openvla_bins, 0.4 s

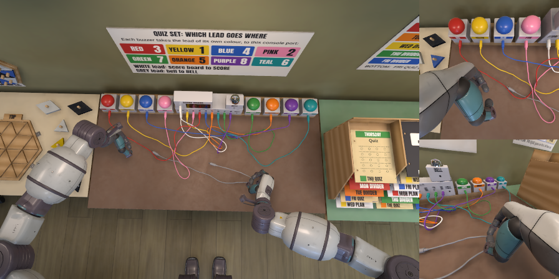R 199 180 1173, -30 -10 95, 70 -70 15, 0, tips 25 46 134, 28 63 136, 9 56 79. L -352 52 1131, 44 65 62, 35 52 -78, 10, tips 24 -36 133, 26 -80 135, 9 -55 93. Base. Camera 1236, 1 -22 -98

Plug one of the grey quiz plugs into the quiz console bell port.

166 128 108 128 131 143 0 128 128 128 128 128 128 128 128 128 128 128 128 128 128 128 23 128 128 128 128 128 128 128 128 128 128 128 128
